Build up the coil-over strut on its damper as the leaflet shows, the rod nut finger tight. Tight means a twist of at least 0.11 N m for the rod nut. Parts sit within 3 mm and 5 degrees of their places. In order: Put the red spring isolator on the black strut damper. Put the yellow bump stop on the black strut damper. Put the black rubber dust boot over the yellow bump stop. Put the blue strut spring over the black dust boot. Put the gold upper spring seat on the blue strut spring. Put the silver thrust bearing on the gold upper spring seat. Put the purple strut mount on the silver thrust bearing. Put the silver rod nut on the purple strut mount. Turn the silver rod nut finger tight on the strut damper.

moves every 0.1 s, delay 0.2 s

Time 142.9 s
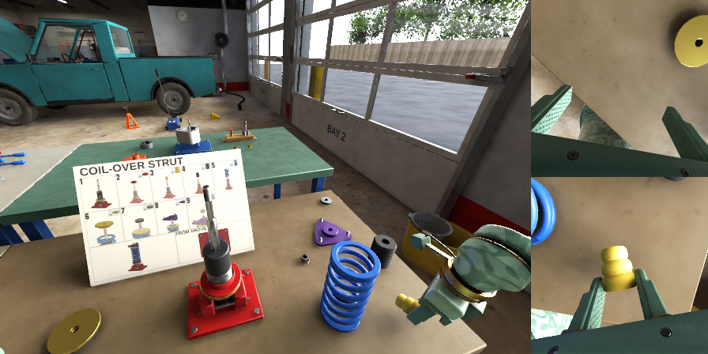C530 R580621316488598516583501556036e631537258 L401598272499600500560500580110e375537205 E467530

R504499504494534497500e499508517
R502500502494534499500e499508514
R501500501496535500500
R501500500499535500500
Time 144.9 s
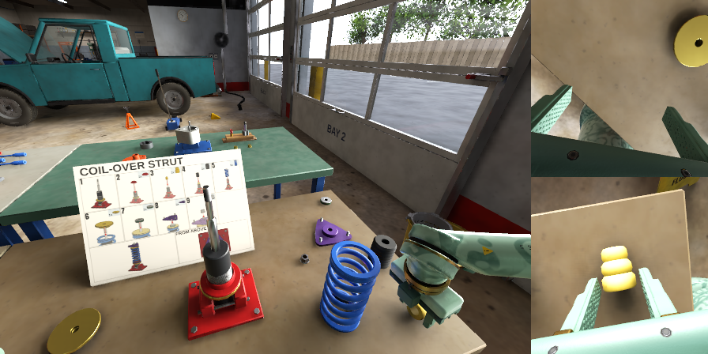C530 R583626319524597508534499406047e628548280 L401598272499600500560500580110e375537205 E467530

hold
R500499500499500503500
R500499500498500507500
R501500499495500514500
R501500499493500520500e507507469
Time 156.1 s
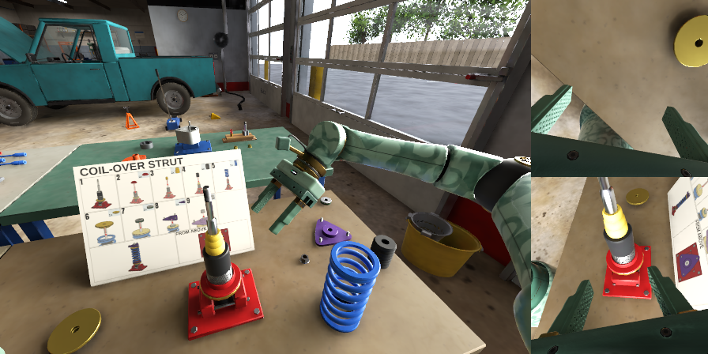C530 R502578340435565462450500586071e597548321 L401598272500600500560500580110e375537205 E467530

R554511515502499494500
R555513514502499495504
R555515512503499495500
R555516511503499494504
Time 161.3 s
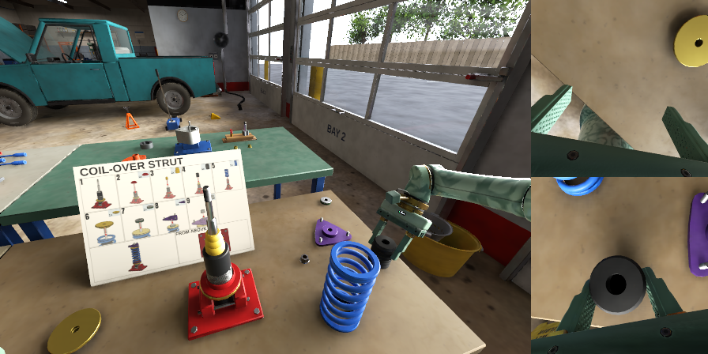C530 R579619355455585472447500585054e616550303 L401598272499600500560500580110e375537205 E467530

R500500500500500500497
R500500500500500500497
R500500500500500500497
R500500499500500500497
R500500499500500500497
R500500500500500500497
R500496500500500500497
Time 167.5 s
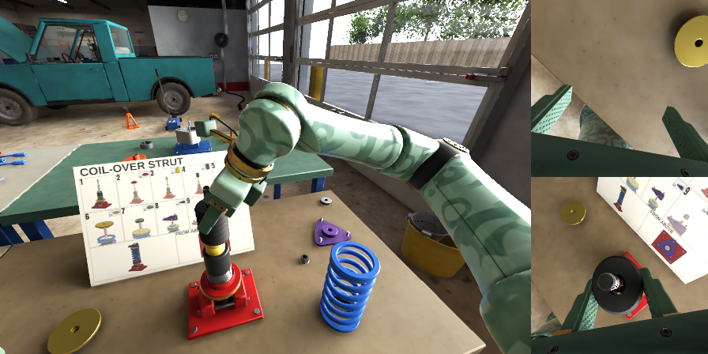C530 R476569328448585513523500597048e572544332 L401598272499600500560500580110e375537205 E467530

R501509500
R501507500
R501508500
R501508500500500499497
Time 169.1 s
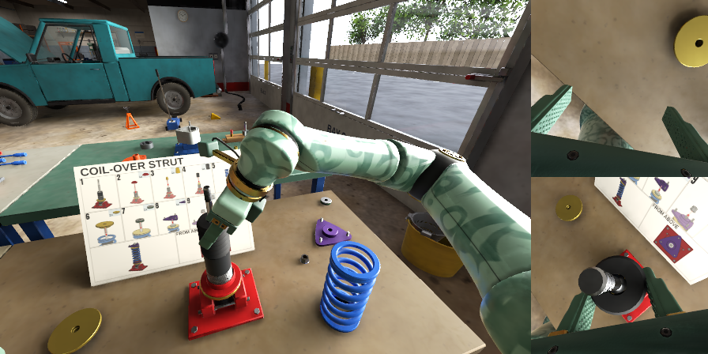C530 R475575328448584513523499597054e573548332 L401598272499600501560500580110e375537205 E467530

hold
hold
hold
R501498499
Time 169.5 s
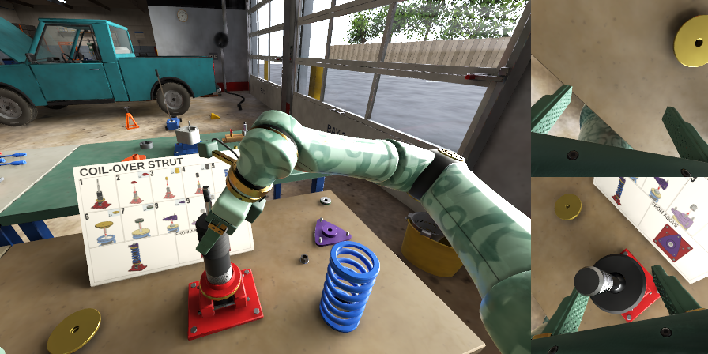C530 R475576328449585513523500597076e573548331 L401598272499600500560500580110e375537205 E467530

R504494499
R509488498499500500500
R519480497
R530475496499499500509
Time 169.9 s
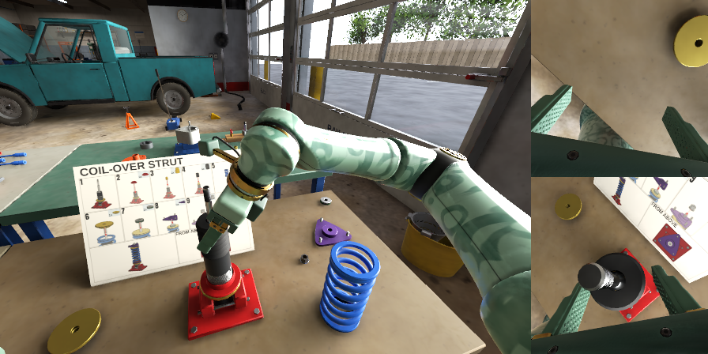C530 R476574327449585513523499597076e573548331 L401598272499600500560500580110e375537205 E467530

R541478494500495501500
R548484494500490502509
R551494495500488501500
R553501495499487501508
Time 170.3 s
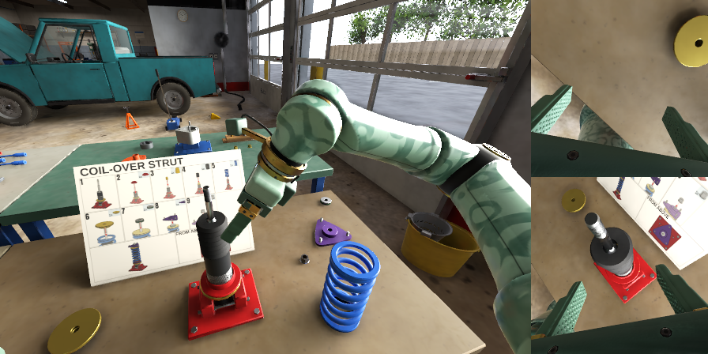C530 R490566325447584510518500598094e584544328 L401598272500600500560500580110e375537205 E467530

R553506495499487501500
R553510496499487501508
R552514496499487501500
R551516496499488501500
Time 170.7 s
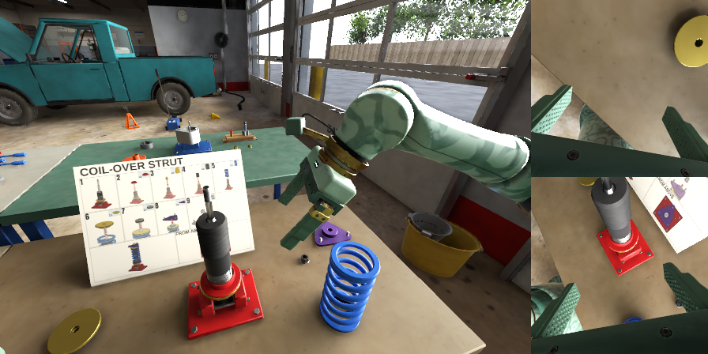C530 R511567324445583500501500600110e606545314 L401598272500600500560500580110e375537205 E467530

R550518497500488501500e531495453
R549520497500488501500e524497457
R543519497499489501500
R536516497499491501500
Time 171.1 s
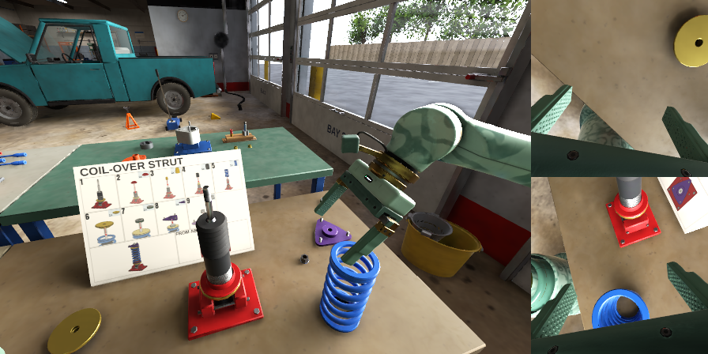C530 R532573322444582490483500599110e622543293 L401598272500600501560500580110e375537205 E467530

R525512498499494500500
R515508499500496500500
R507504499
hold
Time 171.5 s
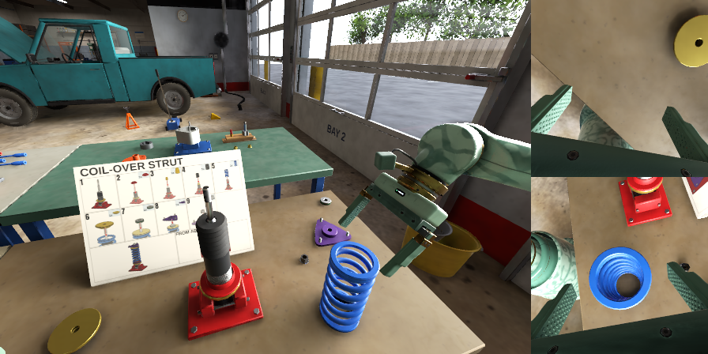C530 R544579322444581484473500596110e627542281 L401599272499600500560500580110e375538205 E467530

hold
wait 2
R496504498
R492509497
R488517495
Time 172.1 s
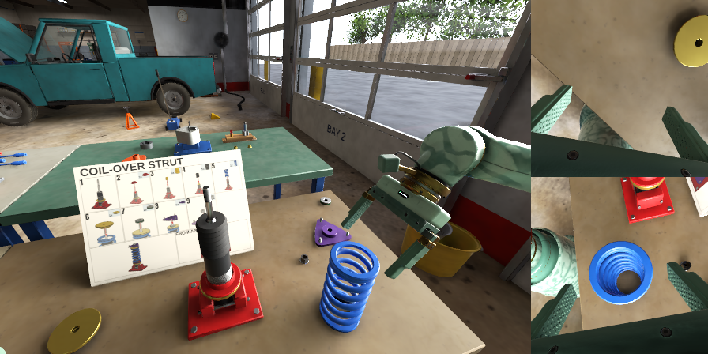C530 R546580321444581483471500596110e628542280 L401599272499600500560500580110e375538205 E467530

R485522494
R487523495
R492519497500500500494
R497513498
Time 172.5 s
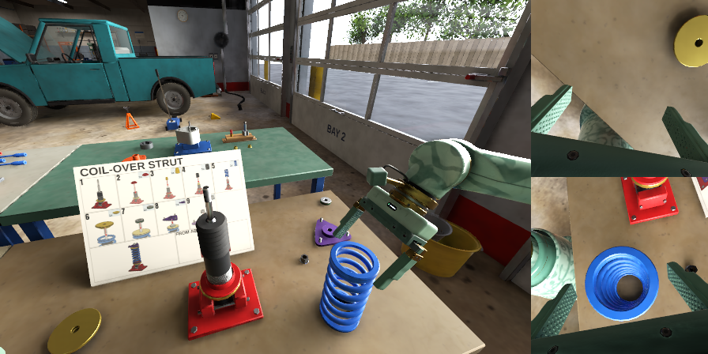C530 R541587320444581483471500596110e627542283 L401599272499600500560500580110e375538205 E467530

R499509499
R500504499
hold
hold
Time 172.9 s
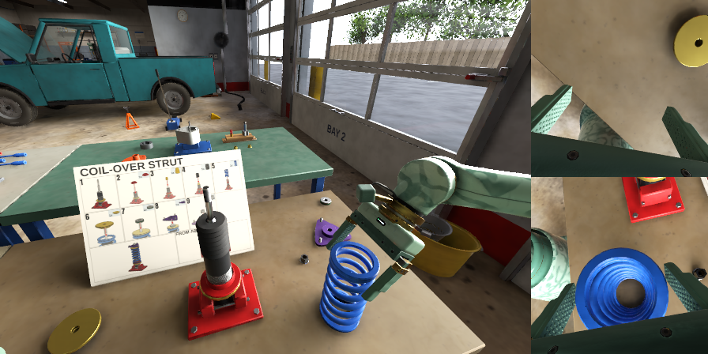C530 R539593319444581482471501596104e626543285 L401599272499600500560500580110e375538205 E467530

R500499500500500500460
R500499500500500500460
R500500500500500500460
R501500499500500500490
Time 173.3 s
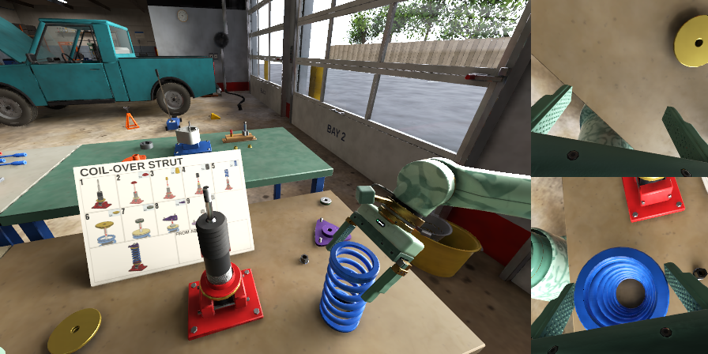C530 R539593319444581482471501596090e626543285 L401599272499600500560500580110e375538205 E467530

R501500499500500500490
R501500499500500500490
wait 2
R500495499
R500490499501500500500
R499478500
R498466500
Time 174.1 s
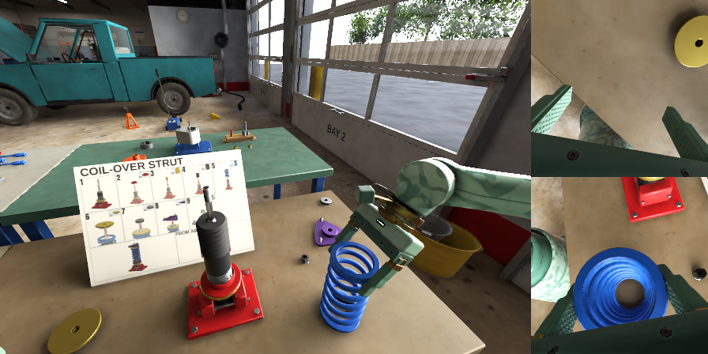C530 R539593319444581483471501596086e626542284 L401599272499600500560500580110e375538205 E467530

R495453500e497502506
R492446501e495504512
R487441501e491505521
R484441501
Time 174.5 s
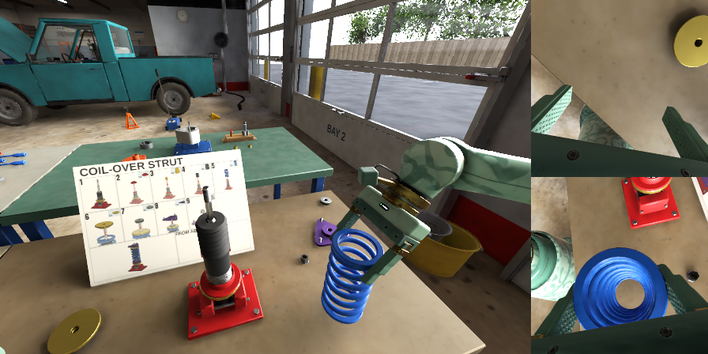C530 R538582319445582483471501596086e626542285 L401598272499600500560500580110e375537205 E467530

R481441501
R478442502500500502500
R475442503
R473443502
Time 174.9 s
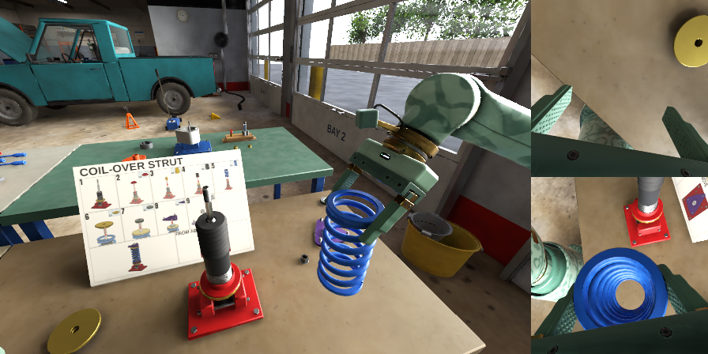C530 R532560319445582483471501596086e620543297 L401598272499600500560500580110e375537205 E467530

R471445502
R469447503
R467448503
R465450503e455469521 Le500500500
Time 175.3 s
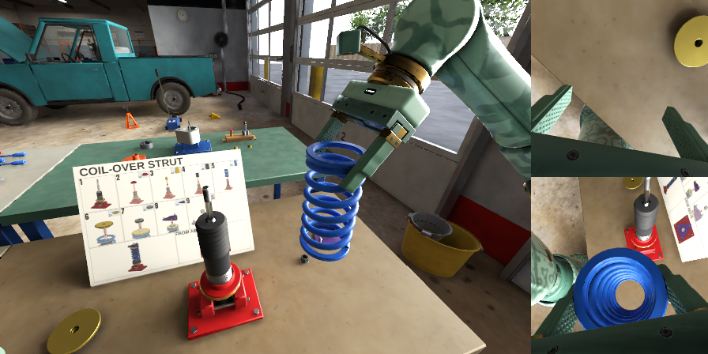C530 R523540320445581482471501596086e604540315 L401598272499600500560500580110e375537205 E467530

R462453503
R460456503
R457460503
R454465503
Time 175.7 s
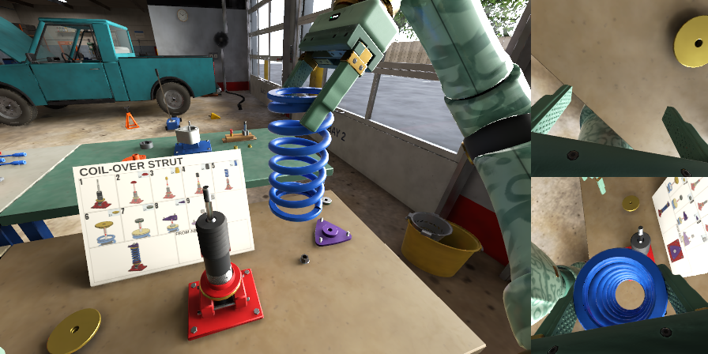C530 R507518323445581482470501596086e585528325 L401598272499600500560500580110e375537205 E467530

R453473503
R454481503502501501500
R461491502
R470500501
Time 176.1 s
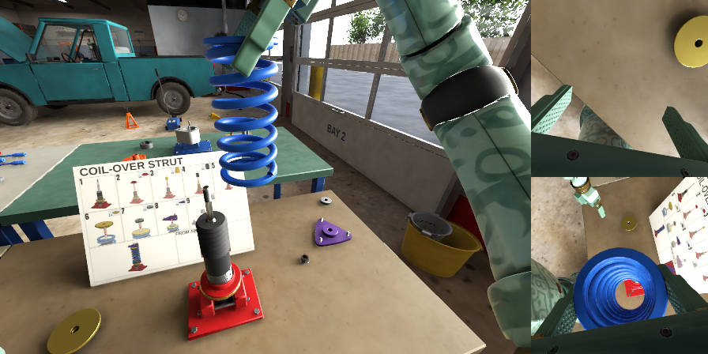C530 R488505324444581482470501595086e565515326 L401598272499600500560500580110e375537205 E467530

R482509500
R491516500
R498525499500499500500
R502531499
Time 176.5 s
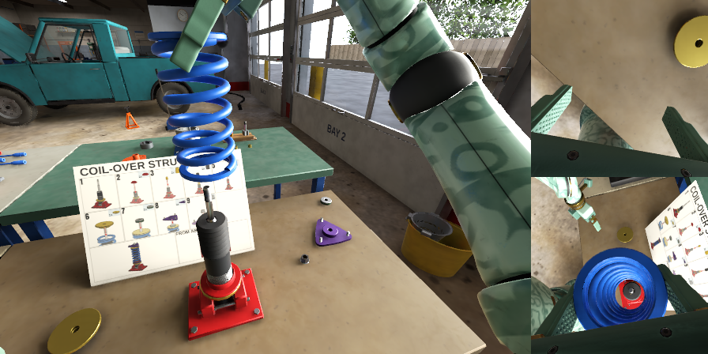C530 R474506325444581483471500596086e554514326 L401599272499600500560500580110e375537205 E467530

R503531499
R503525499
R502516498
R502508498
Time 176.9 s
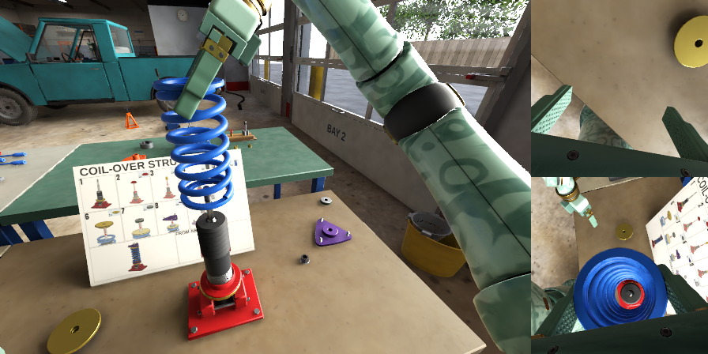C530 R473519325444581483471500596086e557523330 L401598272500600500560500580110e375537205 E467530

hold
R502497499
hold
hold
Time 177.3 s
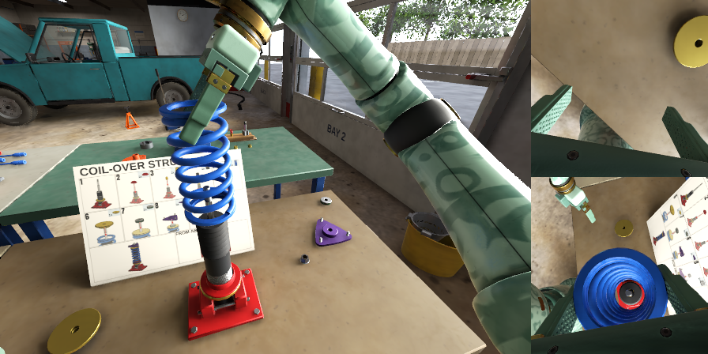C530 R473525325444581483471500596086e559527331 L401598272500600500560500580110e375537205 E467530

hold
hold
R502495498
hold
R502495498
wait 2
R498497499
R496498500
R496499500
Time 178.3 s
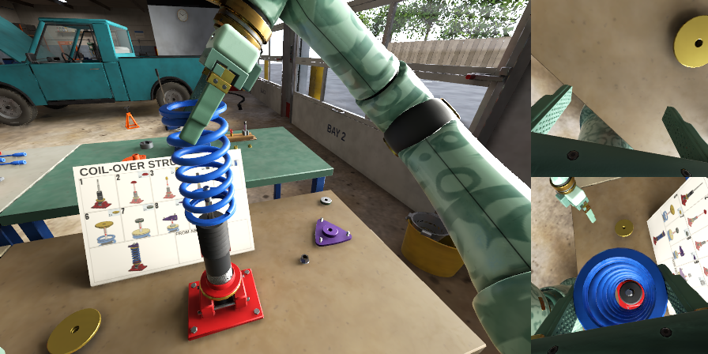C530 R473525325444581483471500596086e559527331 L401599272499600500560500580110e375537205 E467530

R500500500
R502505498
R502511498
R502517498
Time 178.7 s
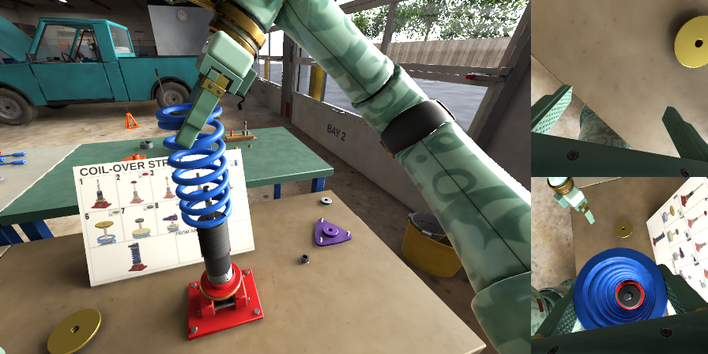C530 R472527326444581483471500596086e558528331 L401599272499600500560500580110e375537205 E467530

R502522499
R502526499
R502529499
R502531498
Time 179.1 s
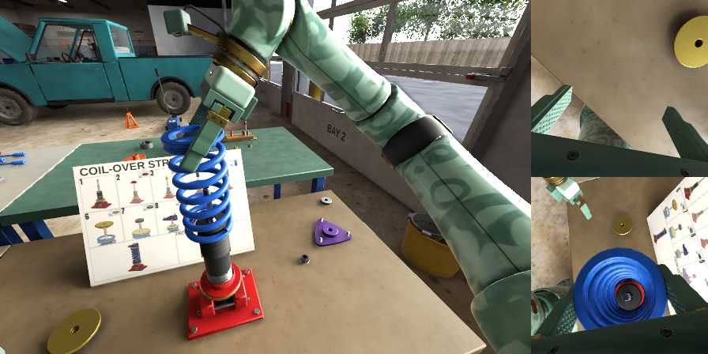C530 R472535326444581483471500596086e560534332 L401599272500600500560500580110e375537205 E467530

R502532498
R502530498
R502528498
R503523499
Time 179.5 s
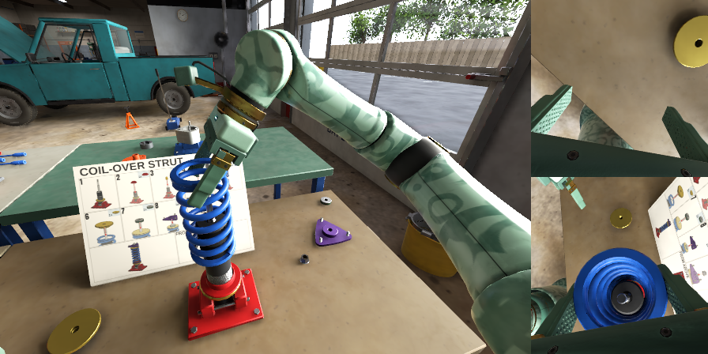C530 R471551326444581483471500596086e564543333 L401599272500600500560500580110e375537205 E467530

R502518498
R502512499
R502508498
R502503499
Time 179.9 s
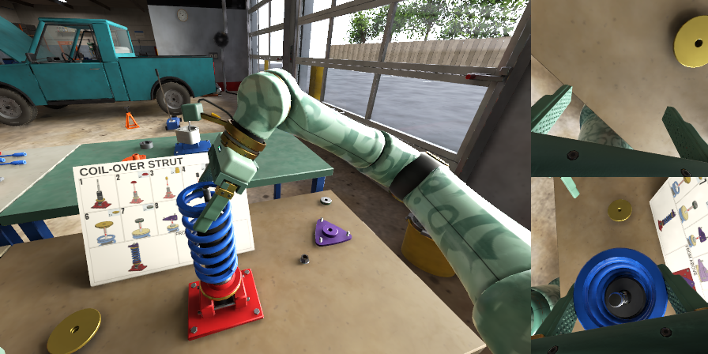C530 R471562325444581483471500596086e567550332 L401598272500600500560500580110e375537205 E467530

R502499499
hold
hold
hold
R502497499
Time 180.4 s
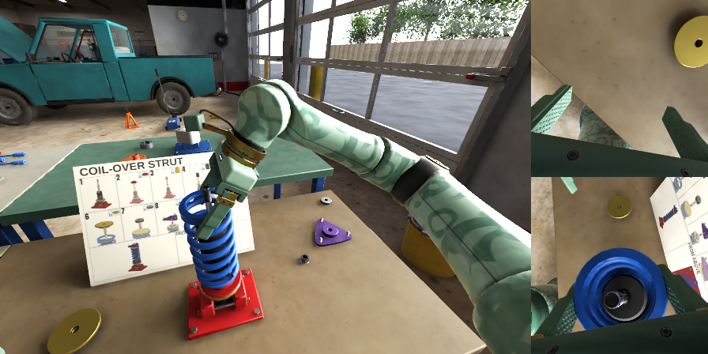C530 R472565326444581483471500596086e568552332 L401599272499600500560500580110e375537205 E467530

R503500499500500501500
R504501499
R503501499
R502500499
R502501498
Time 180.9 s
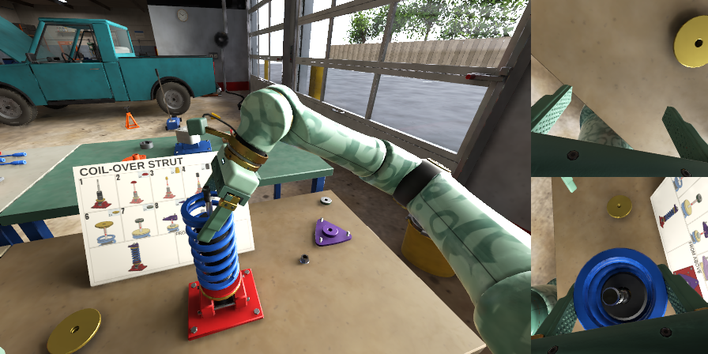C530 R472566326443580483471500596086e569553332 L401599272499600500560500580110e375537205 E467530

R502501499
R502501499e500507499
R501501499e500507500
R501501498e501504500
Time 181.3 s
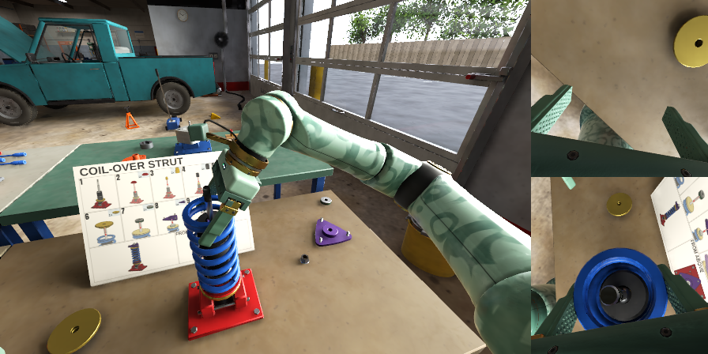C530 R472569326443581483471500596086e569554332 L401599272499600500560500580110e375537205 E467530

R502501499e502502500
R502500499e502501499
R502500499e502501499
R501502499e502501500
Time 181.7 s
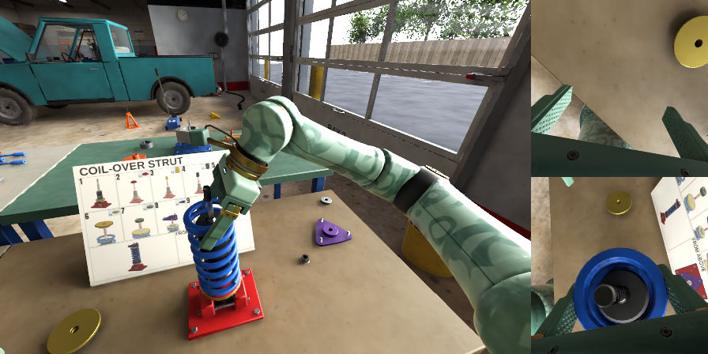C530 R473571325443580483471500596086e569556331 L401598272500600500560500580110e375537205 E467530

R501496499e499500501
Re499500500
hold
hold
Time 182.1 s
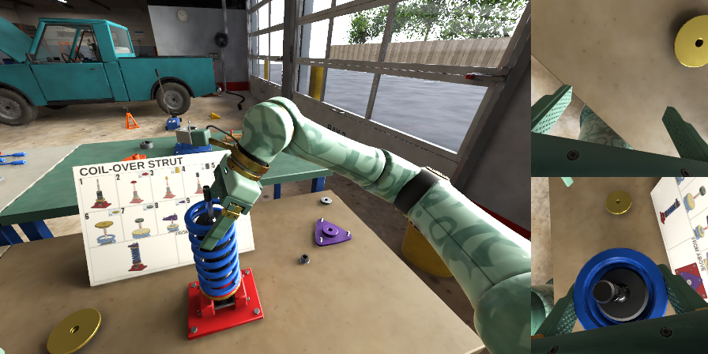C530 R473571326443581483471500596086e570557331 L401598272500600500560500580110e375537205 E467530

hold
hold
R500499498500500500524
hold
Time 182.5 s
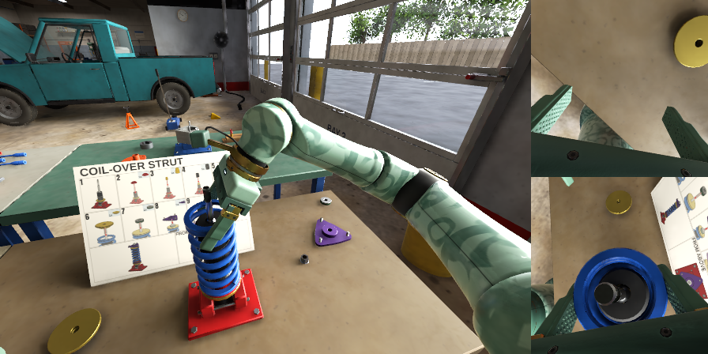C530 R473571326443581483471500596086e569557331 L401599272499600500560500580110e375537205 E467530

hold
hold
hold
hold
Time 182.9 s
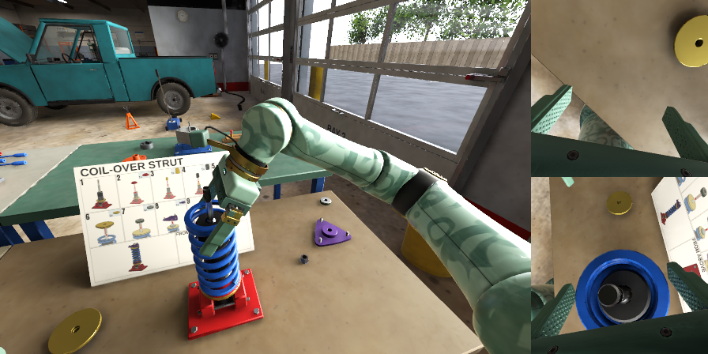C530 R472571326443580483471500596110e569557332 L401599272499600500560500580110e375538205 E467530

hold
hold
R500499500
R500500501
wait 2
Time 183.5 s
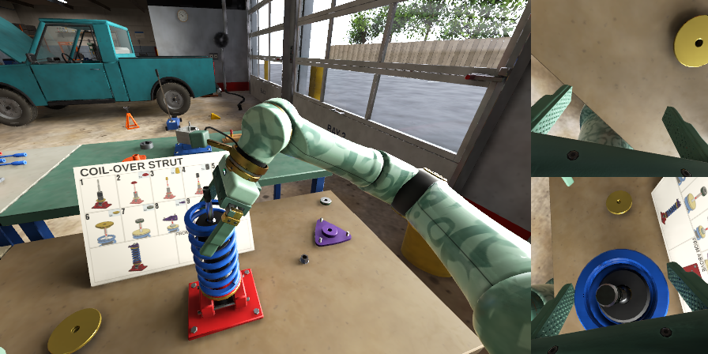C530 R472571326443581483471500596110e569557332 L401599272499600500560500580110e375538205 E467530

hold
R503494500
R506487502
R508476505
R506467508
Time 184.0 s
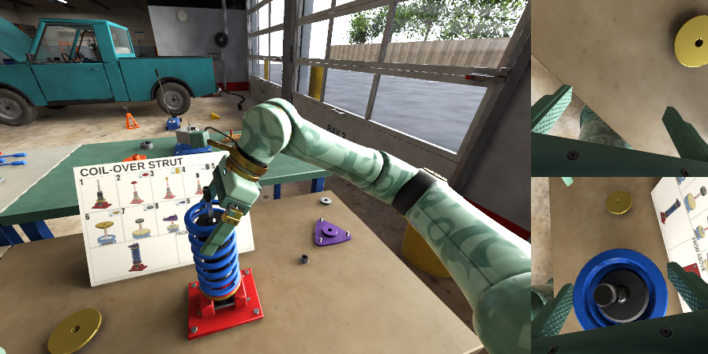C530 R473571326443581483471500596110e569557332 L401599272499600500560500580110e375538205 E467530

R497466511500505500500
R486470514500510499500
R476479518501514498500
R469487521501516498500
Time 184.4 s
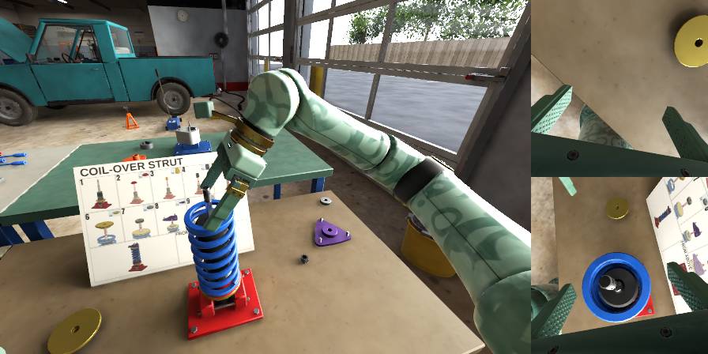C530 R475561329443580483472500596110e568551332 L401599272499600500560500580110e375538205 E467530

R469494519501516499500
R474498516501513499500
R482500511501509500500
R489501506501505500500
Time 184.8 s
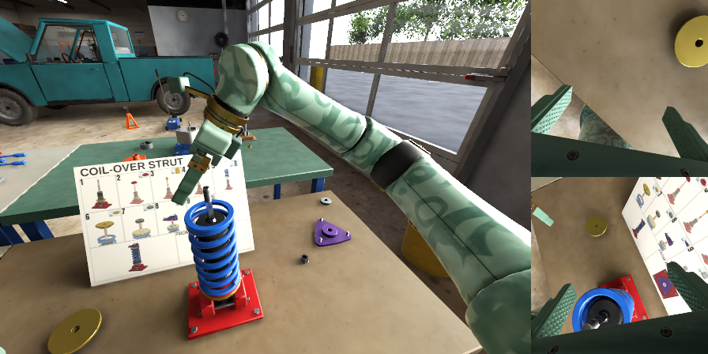C530 R463553337443582496494501600110e556544334 L401599272499600500560500580110e375538205 E467530

R495501503501503500500
hold
hold
hold
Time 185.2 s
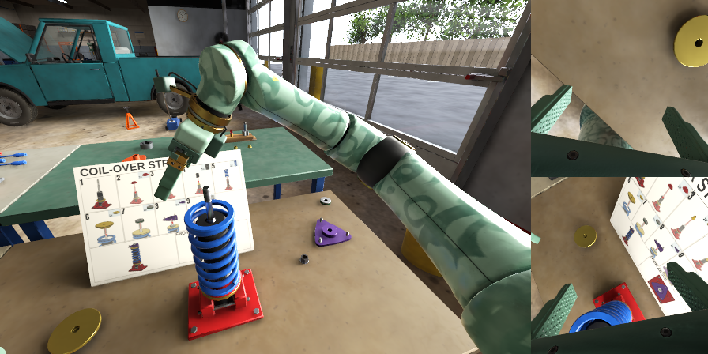C530 R457554341444583502503500600110e551543334 L401599272499600500560500580110e375537205 E467530

B499502500
B495508500
L500499499 B490517500
R499498497500500500500 B485527500
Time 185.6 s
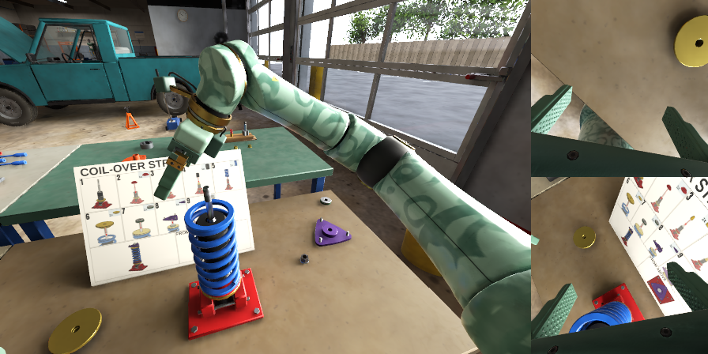C530 R457554341443582502503500600110e551543334 L401599272499600500560500580110e375537205 E467530

R499498497 B481534500
B477540500
B475544499
B473547499
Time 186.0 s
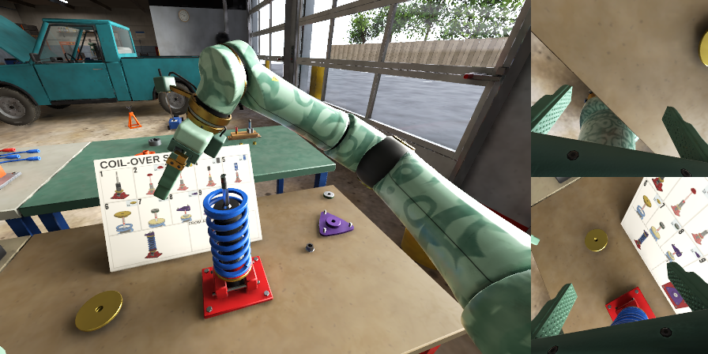C530 R457554341443582502503500600110e552543336 L401599272499600500560500580110e376537207 E467530

B473547500
B475544500
B477539500
B481533500
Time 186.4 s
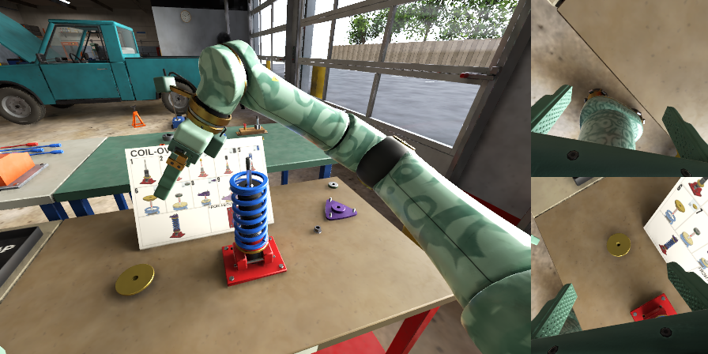C530 R457553341443582502503500600110e553543336 L401599272499600501560500580110e376538208 E467530

B485526500
B490517500
B496508500
R502500501
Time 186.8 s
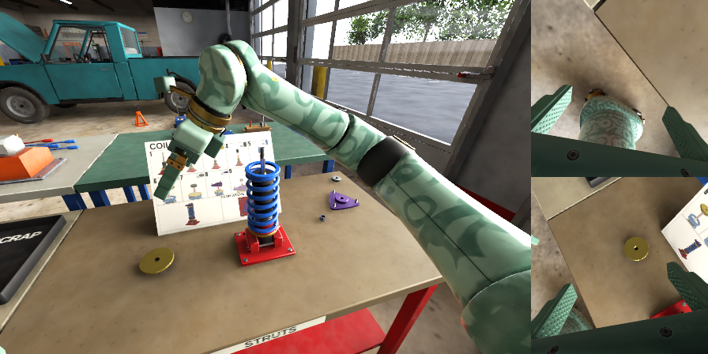C530 R457553341444583502503500600110e552543335 L401599272500600501560500580110e376538207 E467530

hold
hold
hold
R498506500500501500500
